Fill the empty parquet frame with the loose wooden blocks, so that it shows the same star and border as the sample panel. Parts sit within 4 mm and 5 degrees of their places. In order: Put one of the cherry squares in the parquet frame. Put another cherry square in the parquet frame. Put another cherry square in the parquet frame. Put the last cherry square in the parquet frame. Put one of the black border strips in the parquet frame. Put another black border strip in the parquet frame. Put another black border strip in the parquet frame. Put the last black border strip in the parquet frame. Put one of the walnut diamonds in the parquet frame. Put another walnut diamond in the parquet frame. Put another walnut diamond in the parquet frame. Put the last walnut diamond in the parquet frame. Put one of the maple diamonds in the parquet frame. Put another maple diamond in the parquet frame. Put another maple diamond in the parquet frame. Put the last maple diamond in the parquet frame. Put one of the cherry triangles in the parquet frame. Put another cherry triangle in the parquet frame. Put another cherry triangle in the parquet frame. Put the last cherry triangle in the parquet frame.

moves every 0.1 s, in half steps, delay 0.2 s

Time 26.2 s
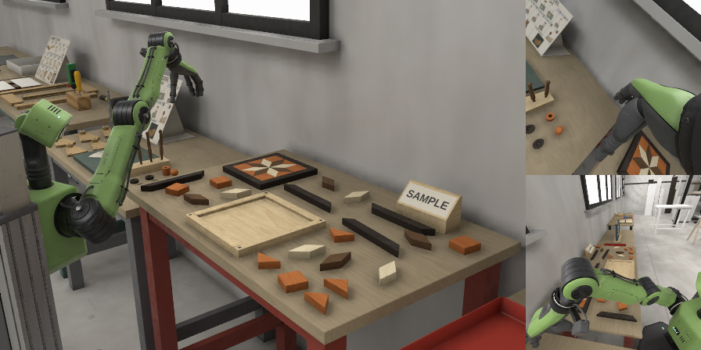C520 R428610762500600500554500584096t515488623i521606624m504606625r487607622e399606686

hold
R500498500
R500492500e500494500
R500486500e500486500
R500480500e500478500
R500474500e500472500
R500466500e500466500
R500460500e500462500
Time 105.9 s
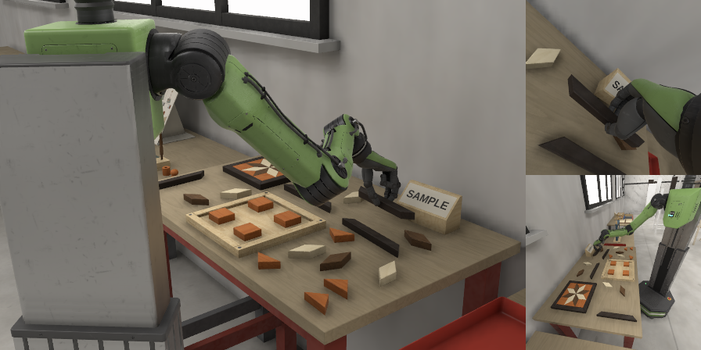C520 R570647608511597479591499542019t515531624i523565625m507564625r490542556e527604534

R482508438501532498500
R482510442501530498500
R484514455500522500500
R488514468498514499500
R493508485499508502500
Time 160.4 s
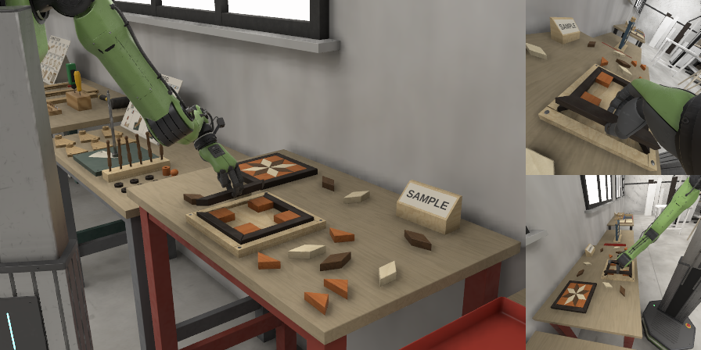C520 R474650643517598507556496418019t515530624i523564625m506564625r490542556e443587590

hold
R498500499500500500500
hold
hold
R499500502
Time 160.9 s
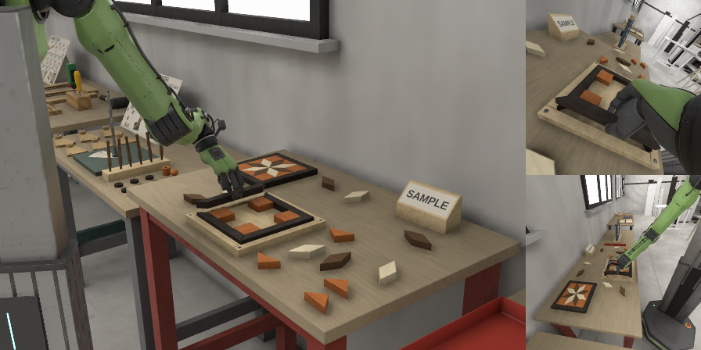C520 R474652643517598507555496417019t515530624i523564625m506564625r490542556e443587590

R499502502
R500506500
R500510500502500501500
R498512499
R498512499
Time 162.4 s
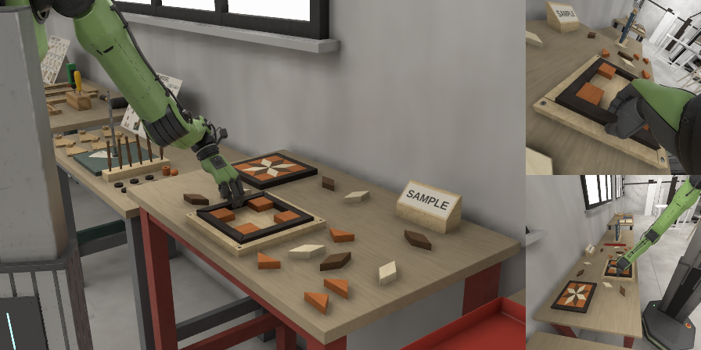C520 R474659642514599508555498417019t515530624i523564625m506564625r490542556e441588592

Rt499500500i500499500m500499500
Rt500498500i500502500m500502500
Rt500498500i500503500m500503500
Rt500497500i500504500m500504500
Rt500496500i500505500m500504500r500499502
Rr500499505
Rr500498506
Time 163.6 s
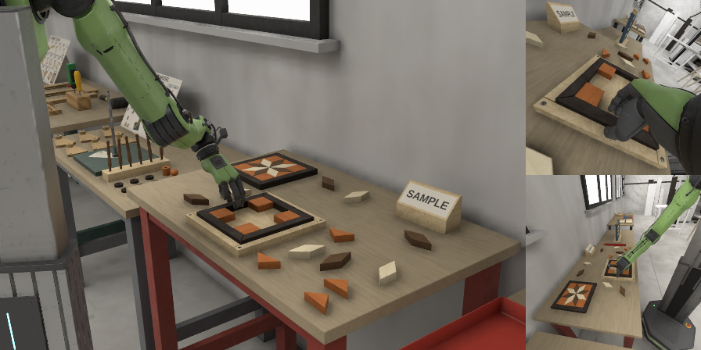C520 R474659642514599508555498417031t515524624i524570625m506570625r490540564e441588592

hold
R499488502501500498500
R499476502500500497500
R500464500498500496500
R498458499498500496500
R498456499498500496500
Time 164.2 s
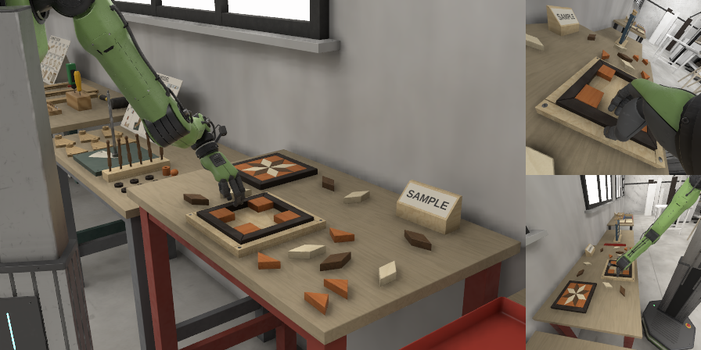C520 R474655643516598508555498417032t515524624i524570625m506570625r490540566e442587591

R500460500498500496500
R500476500
R500492500
hold
R500500500500500500500
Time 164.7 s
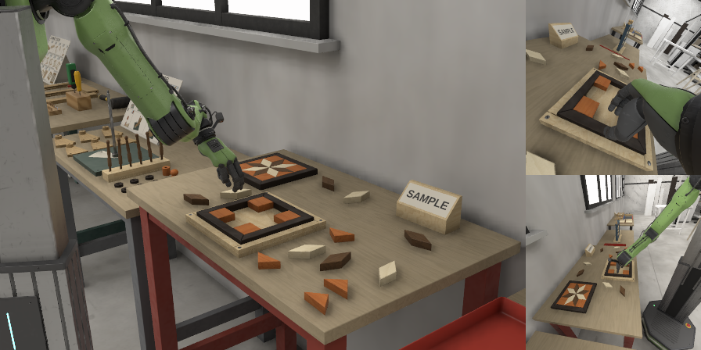C520 R474646643519598506555495417032t515524624i524571625m506571625r490540566e444586589

Rt500499500
Rt500496501i499505501m500496498
Rt500485502i497517502m499483487
Rt500474501i496528501m499475469
Rt501470498i495527498m500478460
Rt501478497i494518496m501490468
Rm501498480
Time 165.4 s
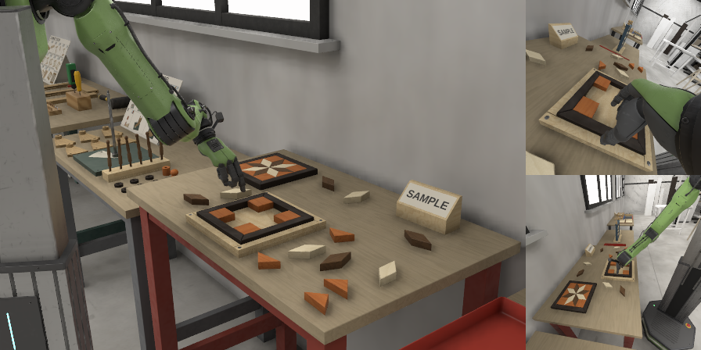C520 R474646643519598506555494417057t515499626i520598627m505545595r490540566e444586589

hold
Rm500500495
R501500498t500508501i500496501
R511500489500498497500t500516501i500489501
R525502474501496493500i500488501
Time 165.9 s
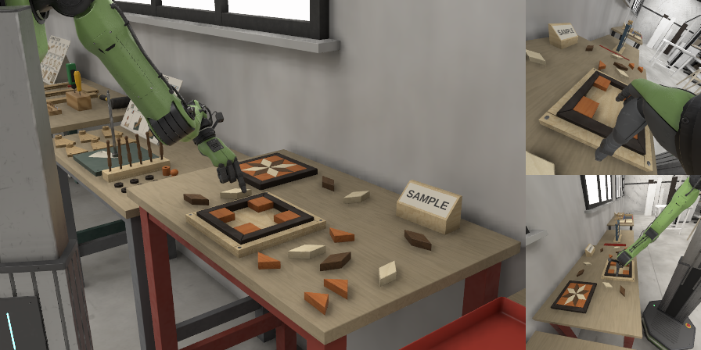C520 R474646642519598506555494417069t515490624i515604624m506543574r490540566e444586589

R544506453501490488500t500512500i500487500
R560506435501486486500t500512500i500487500
R567506423499484484500t500508500i500488500
R568506421499482484500t500506500i500494500
R568506421501480486500
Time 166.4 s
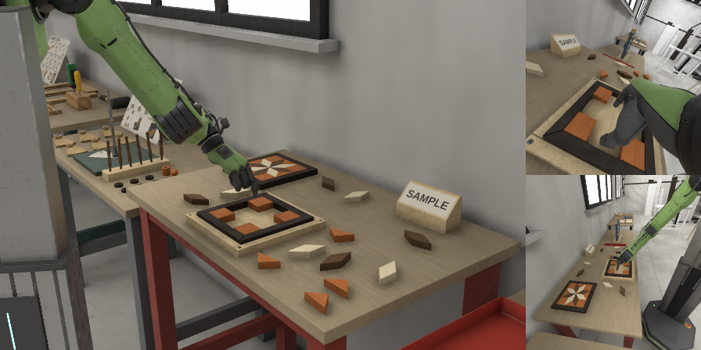C520 R487647629529595509562488423037t515511624i515583625m506543574r490540566e453580576

R567504420503480487500t500507500i500494500m500500499r500500499
R567500420501482488500t499500500i500497500m500501500r500500501
R567498420500484490500t500506499i500492499m500500499r500500499
R568498419501484493500t500498500i500502500m500500501r500500501
R566498417501484496500t500498500
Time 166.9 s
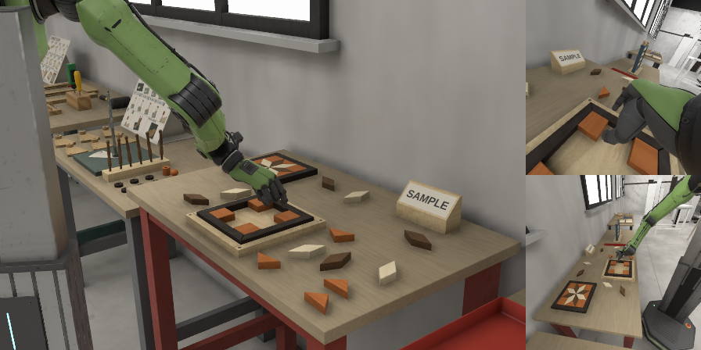C520 R506648608537591516573482434029t515516624i515577625m506544574r490540566e464565559

R565498416501486498500
R562498417499486502500
R560500415496486505500
R559502414497488508500
R555504413499490512500
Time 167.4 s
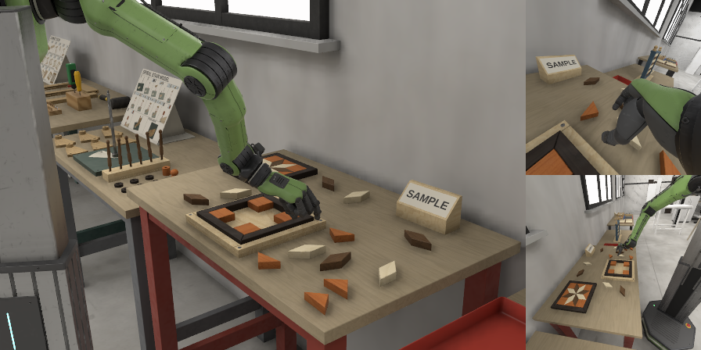C520 R524648586535592521582481445032t515514624i515579625m506543574r490540566e472549552

R550508415500492513500
R539516424506498515500
R526524437511502516500
R513524457511502511500
R503520477509504507500
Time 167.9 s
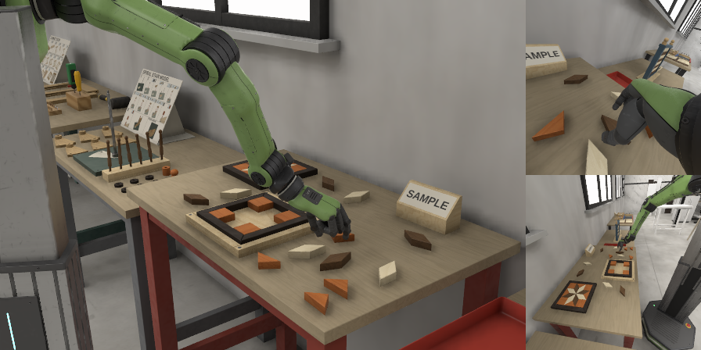C520 R536652565522594525586494449032t515514624i515579625m506543574r490540566e472545548

R499512492506502505500
hold
R499500502500500500500
hold
hold
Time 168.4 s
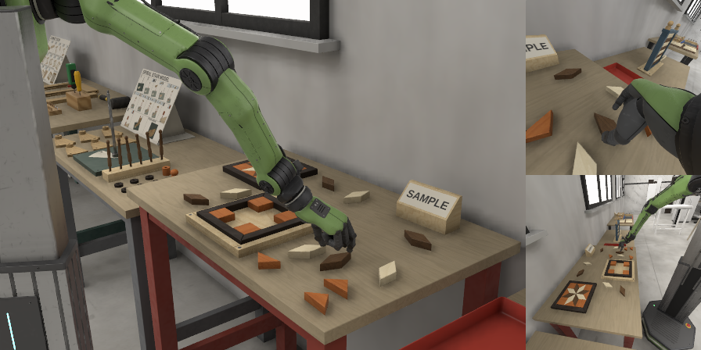C520 R536654562518594530585500448032t515514624i515579625m506543574r490540566e470548547

R499508502
R499518502500502500500
R498528499
R500532500
R500528500
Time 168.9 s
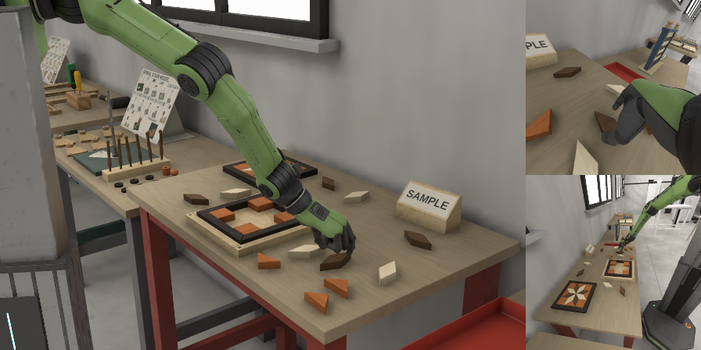C520 R536658562518594530585500447032t515514624i515579625m506543574r490540566e468553548

R500520500
R500510500
hold
R498500499
Rt500505500i500496500
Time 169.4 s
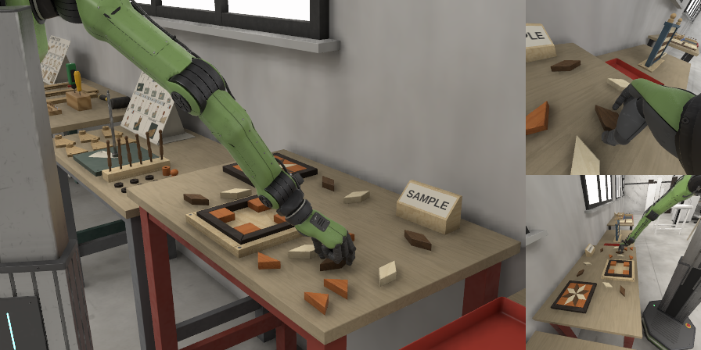C520 R536663562518594529585500447032t515514624i515579625m506543574r490540566e465559550

Rt500513500i500488500
hold
Rt500501500i500498500
Rt501504499i501496499m500500499r500500499
Rt501510497i501489497m500500497r500500497
Rt501515497i501485497
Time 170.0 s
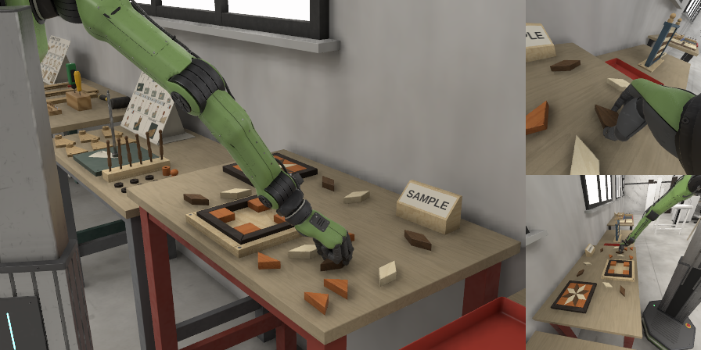C520 R536663562518594529585500447020t515522624i516572625m506543574r490540566e465559550

Ri501486497m500500497r500500497
Rt501514497i502485497m500500497r500500497
Rt501515497m500500497r500500497
Rm500500497r500500497
R500498500m500500497r500500497
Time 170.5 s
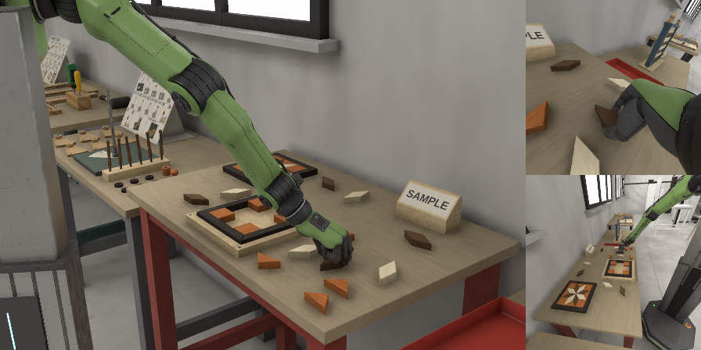C520 R536663562518594529585500447018t515524624i516570625m506543569r490540561e465559550

R500488500
R500474503498500499500m500500497r500501498
R503456512494496495500
R502442527489490491500
R493442555486484492500m500501498r500501499
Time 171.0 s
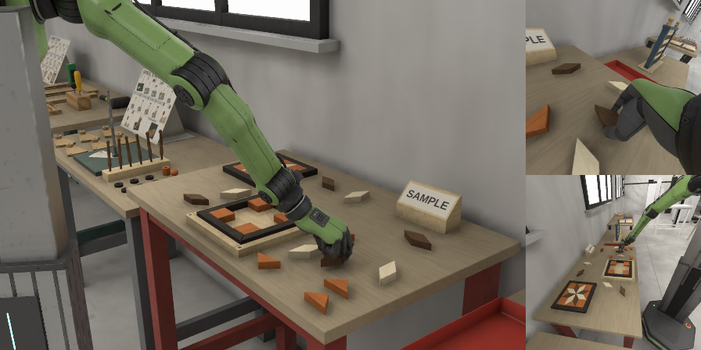C520 R537657563520594528585498448018t515524624i516570625m506544565r490541558e468552548

R483450578487482490500
R473464590491482493500
R463476593496484495500m500501499r500501499
R455486591500486497500
R450492588503488500500
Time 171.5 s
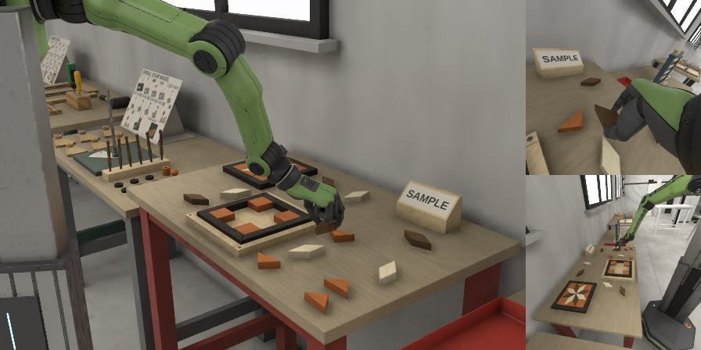C520 R531646583523595522591487462018t515524624i516570625m506545563r490542557e477540554

R447496585506490502500
R442496584505490504500
R439496582505490504500
R438494581506490505500
R438488581506490505500
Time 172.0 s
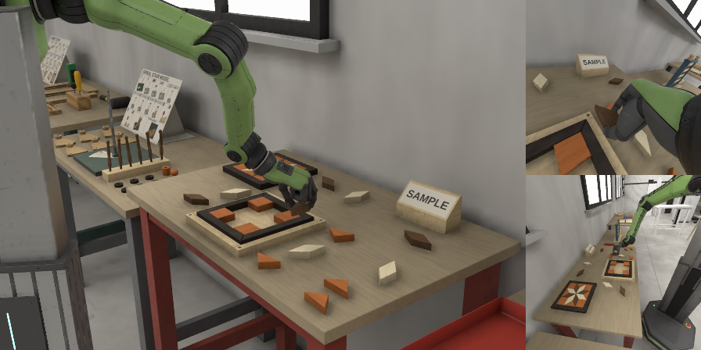C520 R516644606519594527595489470019t515524624i516570625m506545562r490543556e477543558

R439484579506488505500
R441482576506488505500
R443482570506490505500
R454484553506494505500
R470490535505496504500
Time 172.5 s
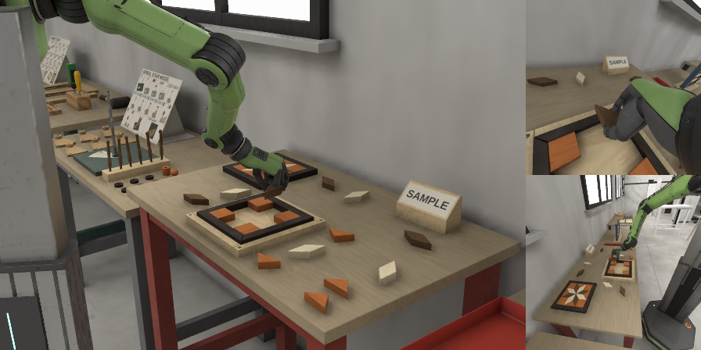C520 R499640627512593533598495479019t515524624i516570625m506545562r490543556e475549561

R485496516
hold
hold
R500498500
R500500500
R500510500e500510500
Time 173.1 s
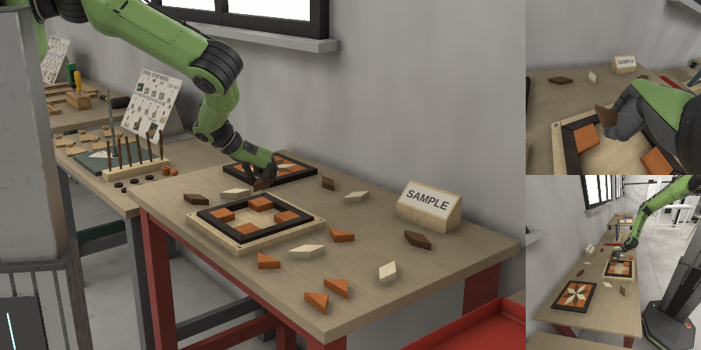C520 R495639631510593536598497481019t515524624i516570625m506545562r490543556e474551561

R500526500e500526500
R500540500e498540499
R500546500e498546499
R498540499e503538500
R497526500e504524501
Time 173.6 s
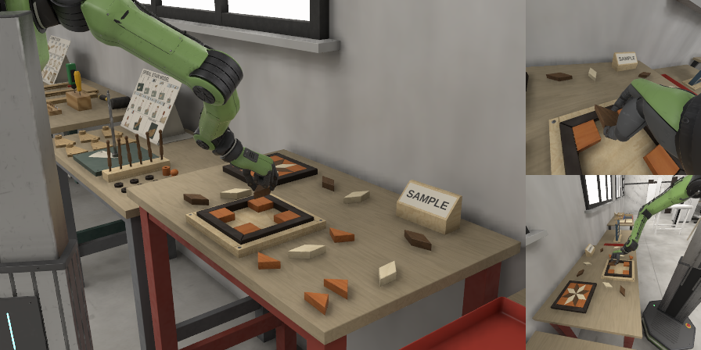C520 R495647631510593535598497481019t515524624i516570625m506545562r490543556e474559561

hold
hold
R500498500
hold
hold
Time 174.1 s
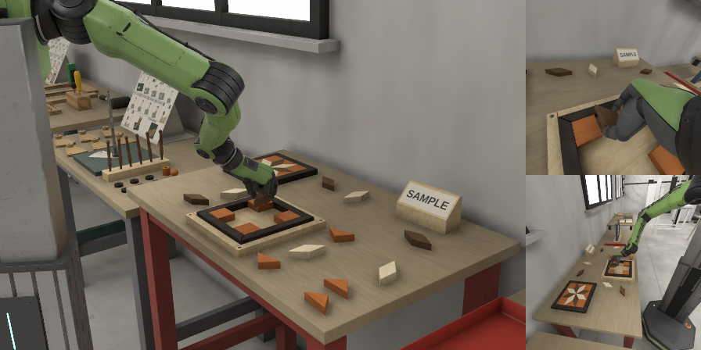C520 R495650631510593536598497481019t515524624i516570625m506545562r490543556e474562561

R500506500
R500512500499500502500
R498514499499500502500
R500512500
R500508500
R500502500500500500500
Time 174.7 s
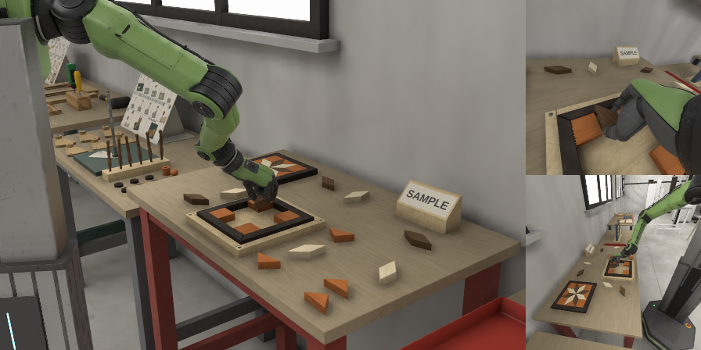C520 R495652631509593535598498481019t515524624i516570625m506545562r490543556e472565561

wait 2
R498502499
R498506499499502502500
R500510500
R500512500
R499510502499500502500
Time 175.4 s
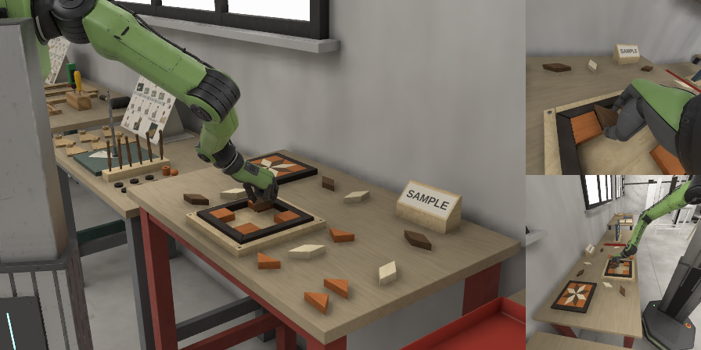C520 R495654631509594534598498480019t515524624i516570625m506545562r490543556e471567560

R499510502
R500510500499500502500
R500512500
R500512500499500502500
R500510500
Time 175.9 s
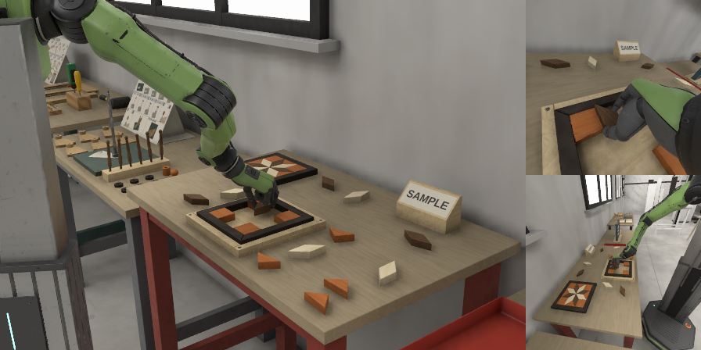C520 R495657631508594533598499480019t515524624i516570625m506545562r490543556e469570560

R500510500499500502500
hold
hold
R500500500
hold
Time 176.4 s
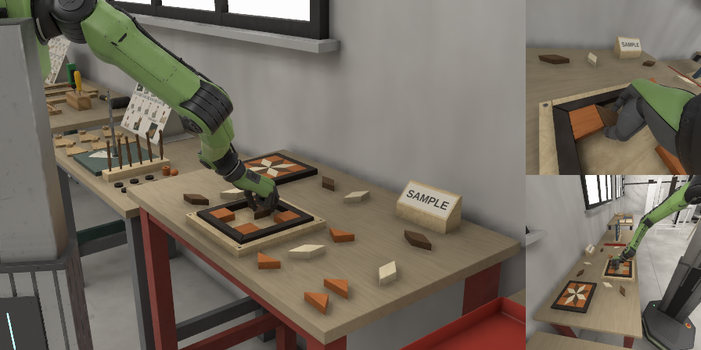C520 R495660631506594533598500480019t515524624i516570625m506545562r490543556e468572560

Rt502512497i501487497
Rt501505499i501495499
Rt500499500i500501500
Rt499498500i500502500
Rt500497500i500503500
Rt500496500i500504500
Rt500495500i500505500m500499504r500499504
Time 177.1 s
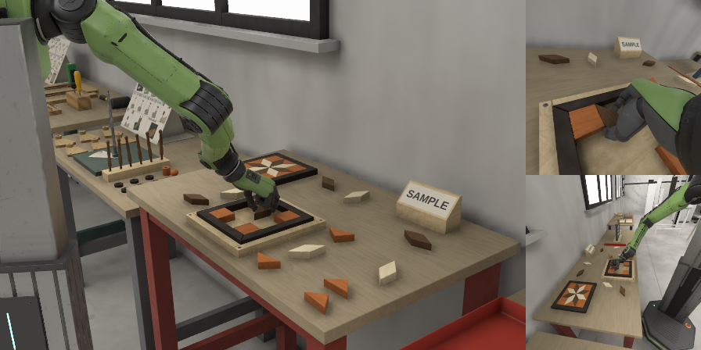C520 R495660631506594533598500480022t515522624i515572625m506545562r490543556e468572560

Ri500503500m500498507r500498506
Rm500499508r500497507
Rm500499507r500499505
Rm500500505r500500504
hold
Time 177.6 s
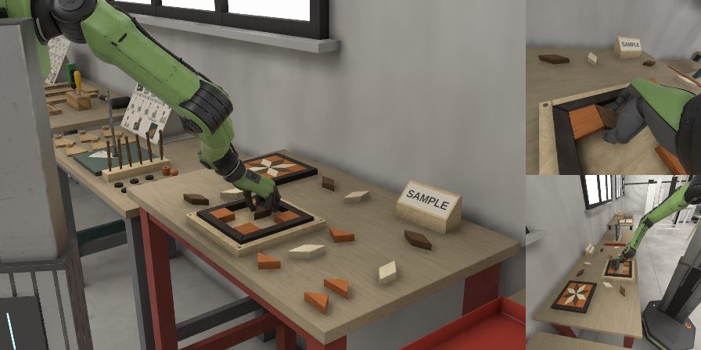C520 R495660631506594533598500480028t515517624i516577625m506544570r490540563e468572560

hold
R500486500501500498500m500500501
R501470498501500496500
R516454492500496490500
R535448484498494486500t500497500i499503500
